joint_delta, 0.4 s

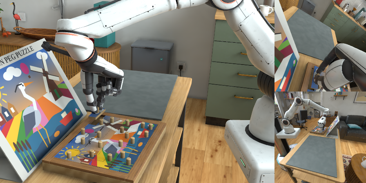R joints -7 34 78 -65 113 99, 628 -46 844, 1 -1 -100, -55 -83 0, 0, tips 21 51 177, 23 80 179, 9 62 96, -14 58 85, -30 57 77. Torso joints 364. Base. Camera 555 983 1301, -5 -93 -37, -100 4 3

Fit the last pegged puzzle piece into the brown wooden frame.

R501507505513484511501t501506498i501493498m500500500r500500500l500500500 B500500500
